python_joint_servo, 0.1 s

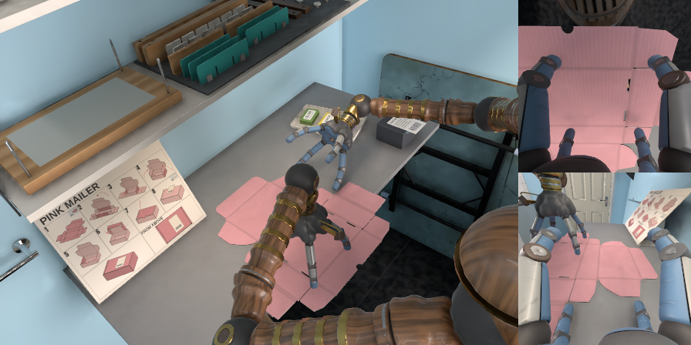R joints 77 55 -91 81 133 -72 39, 668 -311 1000, 19 95 -24, 71 -30 -64, 195, tips 0 -110 179, 109 0 179, 0 109 179, -117 2 176. L joints 27 61 -91 112 63 -99 28, 537 -26 941, -1 0 -100, -58 82 0, 195, tips 0 110 179, 110 0 179, 0 -110 179, -110 0 179. Torso joints 416. Base. Camera 146 607 1940, 47 -57 -67, -83 -54 -13
right.servo_j([1.347, 0.959, -1.590, 1.420, 2.316, -1.250, 0.684])
right.gripper.move(0.195)
right.move_thumb(0.000, -0.110, 0.179)
right.move_index(0.109, 0.000, 0.179)
right.move_middle(0.000, 0.109, 0.179)
right.move_ring(-0.117, 0.002, 0.176)
left.servo_j([0.467, 1.063, -1.587, 1.953, 1.094, -1.735, 0.492])
left.gripper.move(0.195)
left.move_thumb(0.000, 0.110, 0.179)
left.move_index(0.110, 0.000, 0.179)
left.move_middle(0.000, -0.110, 0.179)
left.move_ring(-0.110, 0.000, 0.179)
torso.move(0.416)
base.move(0.000, 0.000, 0.000)

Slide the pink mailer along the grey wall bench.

right.servo_j([1.348, 0.958, -1.590, 1.422, 2.314, -1.248, 0.682])
right.move_ring(-0.113, 0.002, 0.177)
left.servo_j([0.403, 1.050, -1.591, 1.928, 1.069, -1.726, 0.530])
left.move_ring(-0.109, 0.000, 0.179)
